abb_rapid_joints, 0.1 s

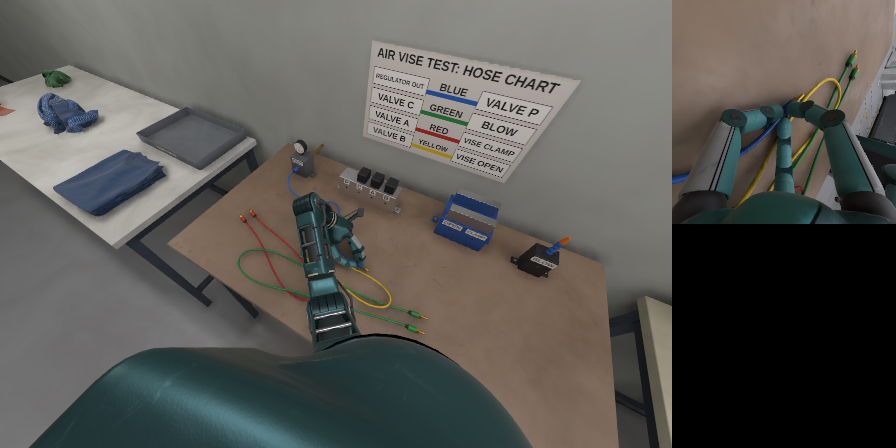R joints -43 28 85 -35 -104 172, 437 164 18, -14 -69 -71, -85 -28 44, 9, tips 0 -10 151, 12 7 153, -12 7 152. Torso joints 654. Base. Camera 94 37 680, 52 30 -80, 51 -86 0
MoveAbsJ [-42.7,28.1,84.8,-34.6,-103.8,171.9], vmax, fine, tool0;
g_MoveTo 8.8;
Set_thumb [0.0,-10.3,151.1];
Set_index [12.0,6.9,153.2];
Set_middle [-12.1,7.0,152.4];
Set_torso [653.6];
Set_base [0.0,0.0,0.0];

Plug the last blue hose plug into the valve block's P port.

MoveAbsJ [-42.7,27.9,84.4,-34.4,-103.3,172.1], vmax, fine, tool0;
g_MoveTo 0.0;
Set_thumb [0.0,-9.1,150.6];
Set_index [5.4,2.9,149.5];
Set_middle [-6.6,4.0,149.9];
